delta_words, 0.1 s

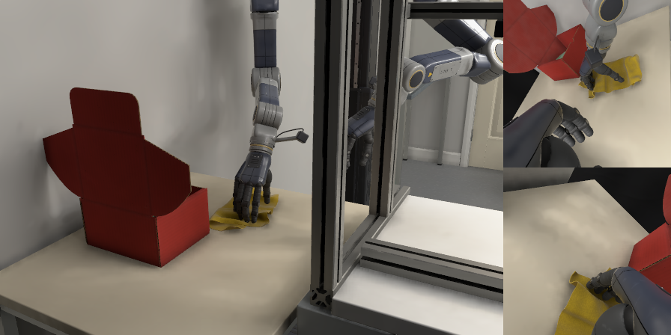R 7 531 1167, 1 100 3, -38 3 -93, 96, tips 15 -7 124, 21 103 125, 4 104 125, -13 100 122, -27 99 105. L 230 406 1149, 0 100 0, 98 0 20, 39, tips 15 -20 124, 21 -74 125, 4 -74 125, -13 -75 122, -28 -76 109. Base. Camera 549, -1 34 94, 100 3 0

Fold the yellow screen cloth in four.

R left 1 up 1 near 2 tipaway 2 tipright 1 close 17t500512502i500494502m500495500r500497500l500499500 L right 0 close 1t500500500i500501500m500500500r500500500l500500500 B500500500
